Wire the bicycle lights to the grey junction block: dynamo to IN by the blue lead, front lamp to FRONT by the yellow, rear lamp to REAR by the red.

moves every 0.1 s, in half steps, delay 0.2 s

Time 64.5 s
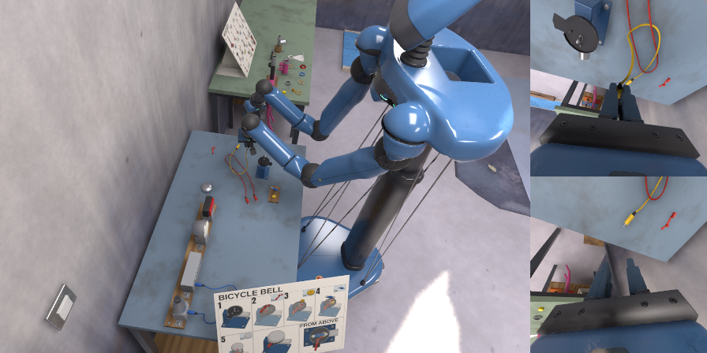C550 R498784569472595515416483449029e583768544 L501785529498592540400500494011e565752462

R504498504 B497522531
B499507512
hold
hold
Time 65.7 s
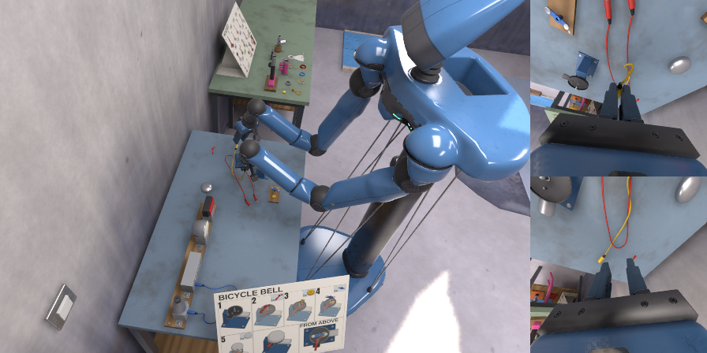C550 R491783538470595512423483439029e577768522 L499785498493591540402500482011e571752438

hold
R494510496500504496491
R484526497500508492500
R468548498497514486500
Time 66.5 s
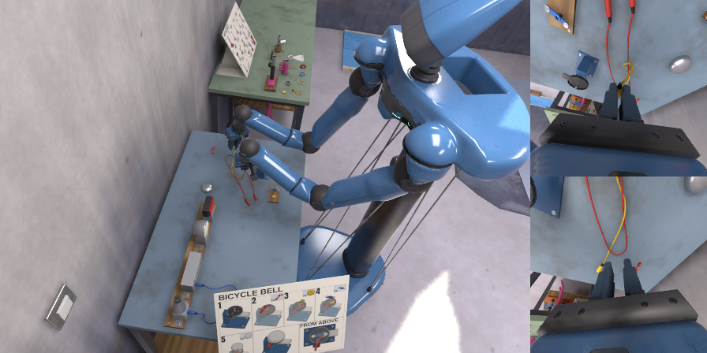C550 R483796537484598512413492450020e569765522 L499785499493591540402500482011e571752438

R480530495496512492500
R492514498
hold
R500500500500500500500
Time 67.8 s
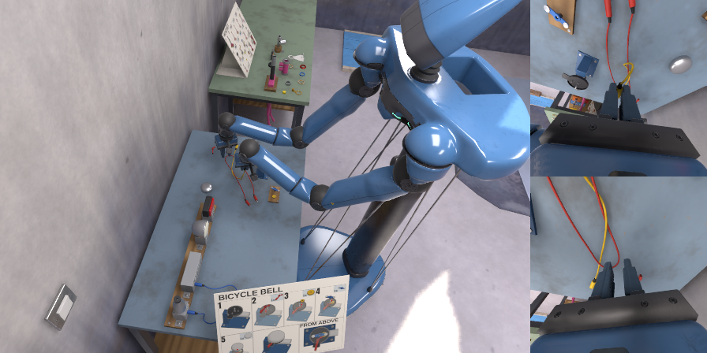C550 R476807535496599510408500462020e557759522 L499785499493591540402500482011e571752438

hold
R500510500
R500524498
R502534498
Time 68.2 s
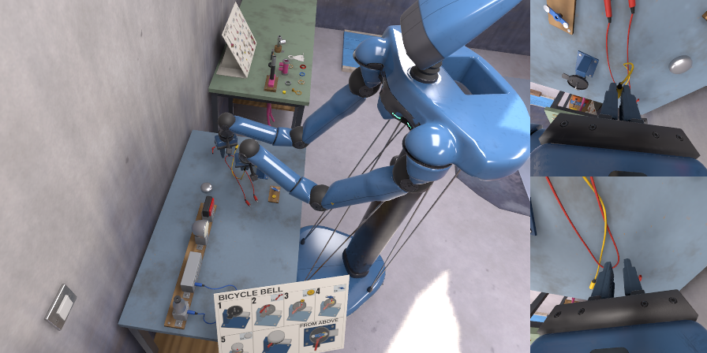C550 R476807535496599510408500462020e557759522 L499785499493591540402500482011e571752438

R500538498
R500536498
R500528498
R502516500
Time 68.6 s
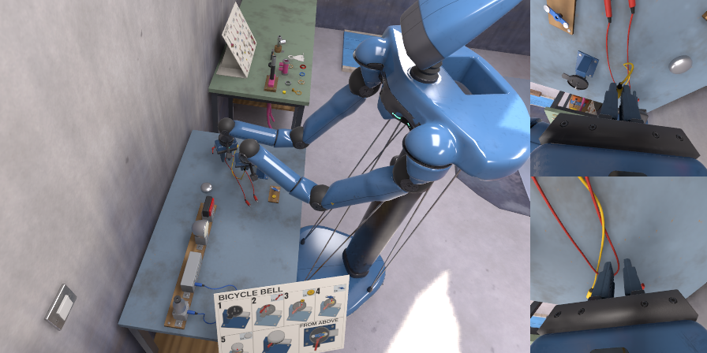C550 R476815535496599510408500462020e558759522 L499785499493591540402500482011e571752438

hold
R500498500
R500498500500500500480
hold
hold
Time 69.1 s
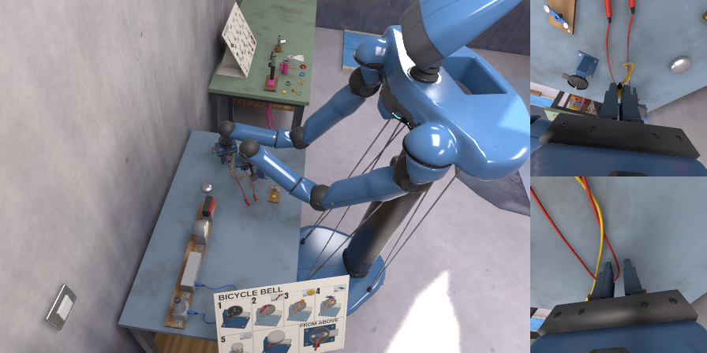C550 R476818535496599510408500462020e558759522 L499785499493591540402500482011e571752438

hold
hold
hold
hold
hold
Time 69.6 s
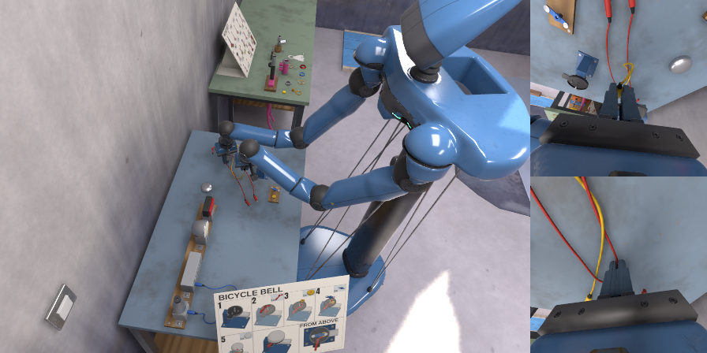C550 R476818535496599510408500462002e558759522 L499785499493591540402500482011e571752438

R500488500 L507498486500496500500
R500476500 L514498469502490500500
R500472498 L522496453502486500500
R502474498 L529494440502482502500
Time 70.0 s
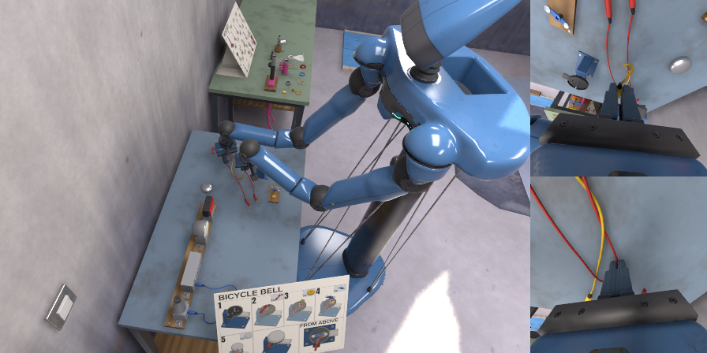C550 R476817535496599510408500462002e558759522 L500785498493591540402500481011e572753438

R502482500 L531496434504482502500
R500490500 L529496434504482500500
L527496434502480500500
L524496433500480502500
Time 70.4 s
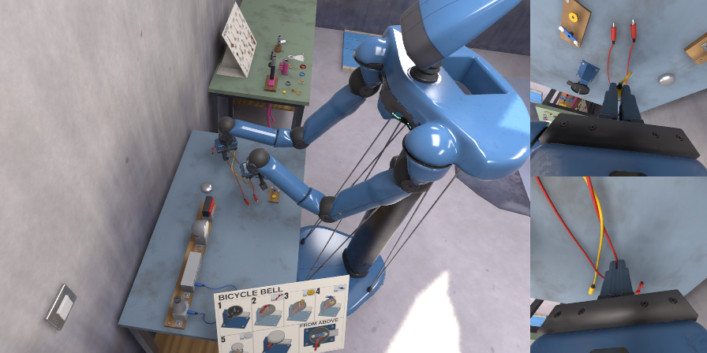C550 R476812535496599510408500462002e558759522 L505784485486590541405500469011e581760430

L520496431502480502500
L516496429502478502500
L510496427500478502500
L506496428500478502500
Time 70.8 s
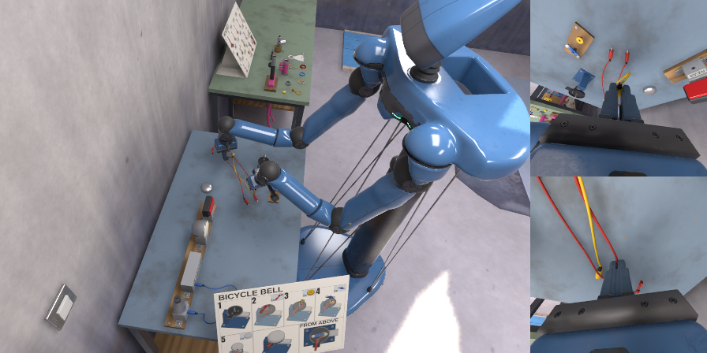C550 R476811535496599510408500462002e557759522 L510783470479589540411500455011e590766422

L500496428500478502500
L496496426498478502500
L492496426496478502500
L488496427496478502500
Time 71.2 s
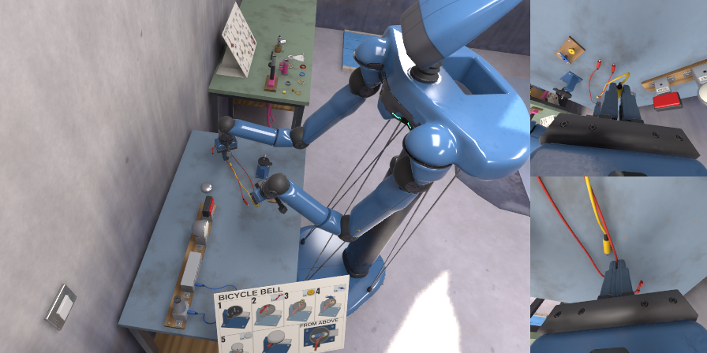C550 R476811535496599510408500462002e557759522 L512782454471588537420499440011e597769417

L484496427498478504500
L482496425498478504500
L480498425496478502500
L478498425494478502500
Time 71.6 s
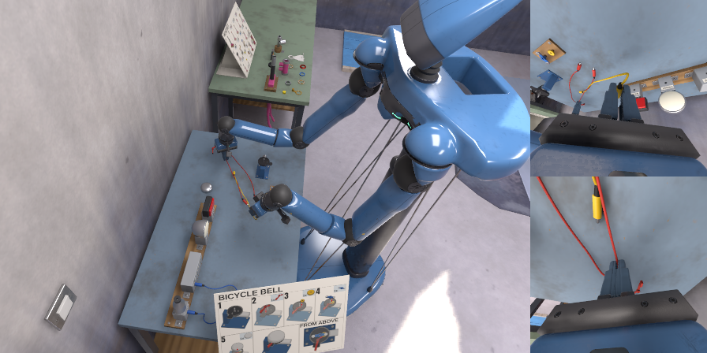C550 R476811535496599510408500462002e557759522 L509781438464588530431496427011e600769414

L476500425494476504500
L476504423494476504500
L474506421492476504500
L472506419490474505500
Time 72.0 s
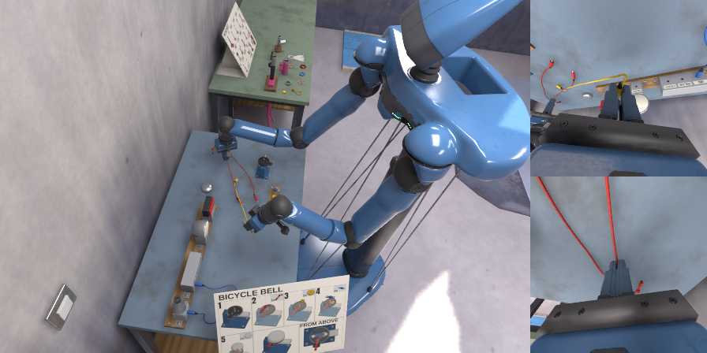C550 R476811535496599510408500462002e557759522 L504781421457588520445492417011e599769411

L472508417490472505500
L472514419490474503500
L470516421488474503500
L470516419486472505500
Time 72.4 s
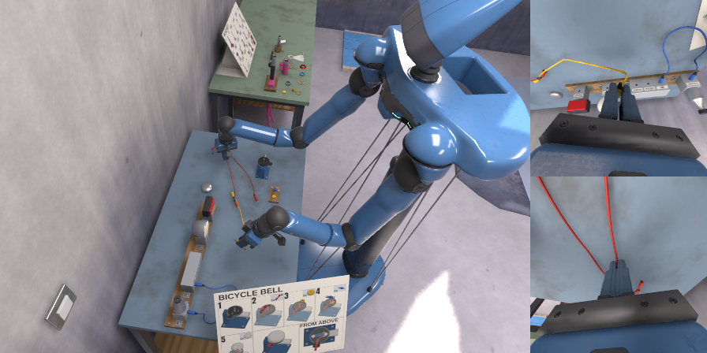C550 R476811535496599510408500462002e557759522 L498783401452587504465485408011e596768408

R502504502 L470518419486472505500
R502510500 L468520420486472503500
R500518500 L468522420486472501500
R500520500 L470522423486474501500
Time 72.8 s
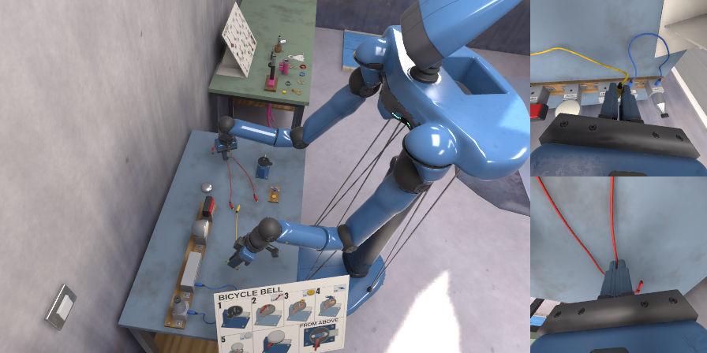C550 R476812535496599510408500462002e558759522 L491787385450586488482477404011e593767406

R500518500 L477516439488478501500
R500516500 L486508461492486500500
L495504482496494500500
hold
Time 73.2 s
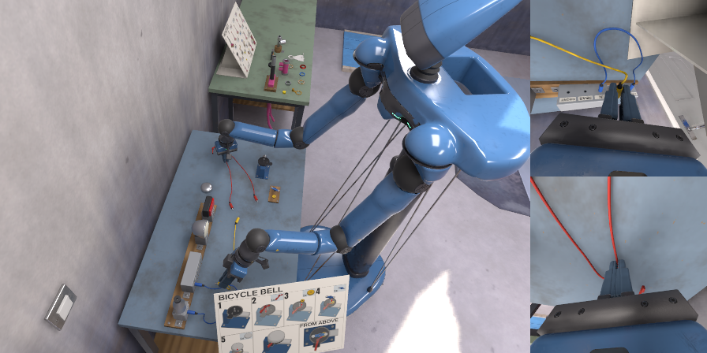C550 R476816535496599510408500462002e558759522 L484792368454584470502467406011e586765403

L500498500
hold
R500500500
hold
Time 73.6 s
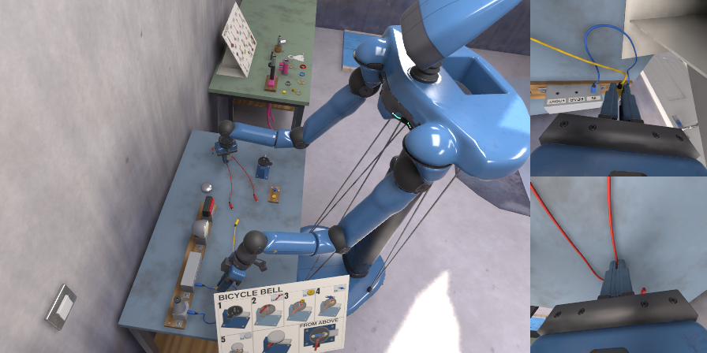C550 R476817535496599510408500462002e558759522 L484792366455583468504466406011e586764403

hold
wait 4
R500500500500500500518
hold
hold
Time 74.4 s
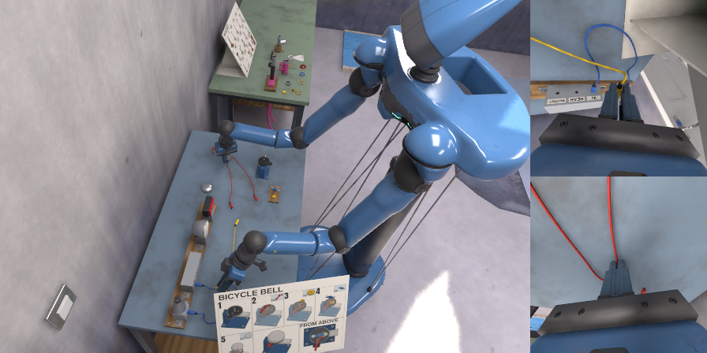C550 R476817535496599510408500462002e558759522 L484792366455583468504466406011e586764403

hold
L502500498
hold
R502490500
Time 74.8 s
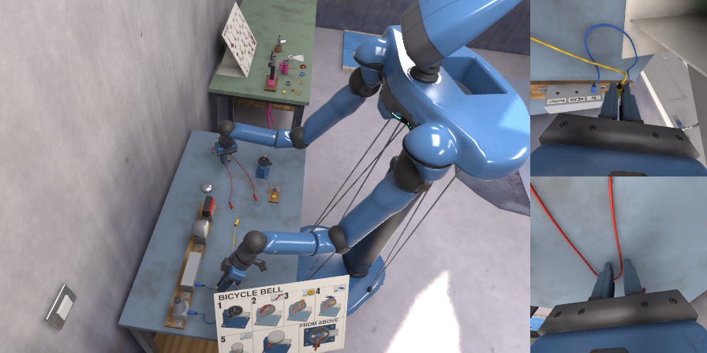C550 R476817535496599510408500462020e558759522 L484792366455583468504466406011e586764403

R502474500
R502452494500502500500
R503434484500504500500
R508438460502510502509
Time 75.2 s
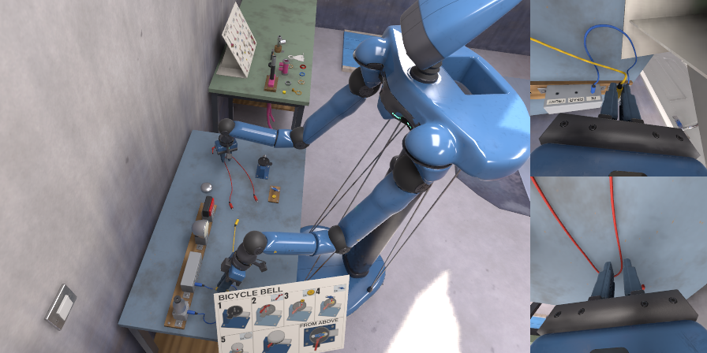C550 R476813535496599510408500462020e558759522 L484792366455583468504466406011e586764403

R514464425506518502500
R521488399508526502500
R522498383510530503500
R523504377510530503500
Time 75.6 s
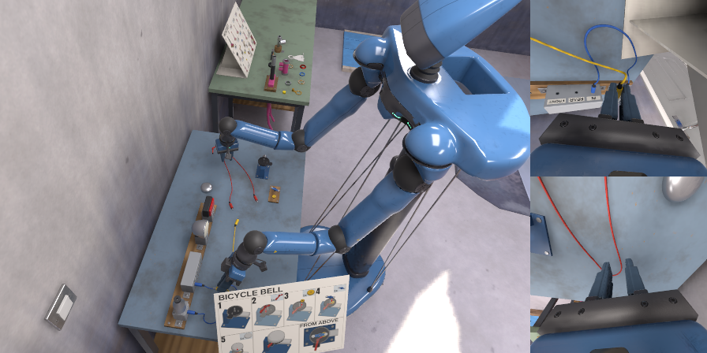C550 R478802523496599513404500472029e559759518 L484792366455583468504466406011e586764403

R525504374508530506500
R525504374506532506500
R525504374504532504500 L500498502
R525502374504532504500
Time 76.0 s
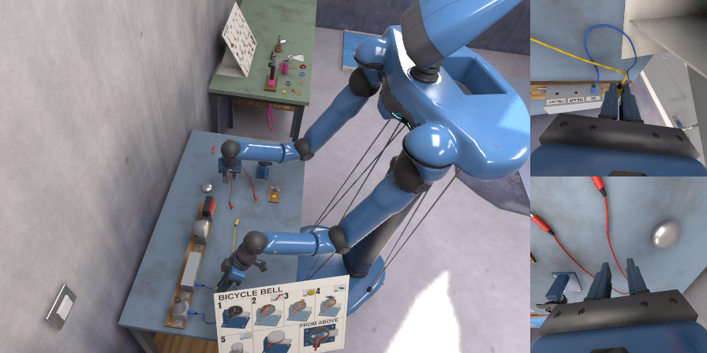C550 R484803495496598521400497495029e561760507 L484792366455583468504466406011e586764403

R525502374504532502500
R525502376506532498500
R526502382508530496500
R523502405508524494500
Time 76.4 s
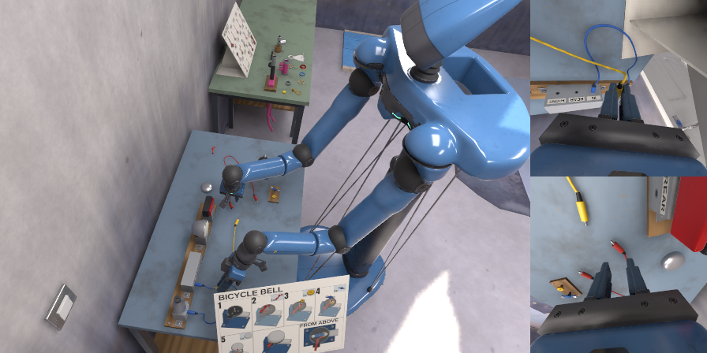C550 R489804467501597526402495519029e559756493 L484792366455583468504466406011e586764403

R517502437507516490500
R510500467506508492500
R503498490
hold
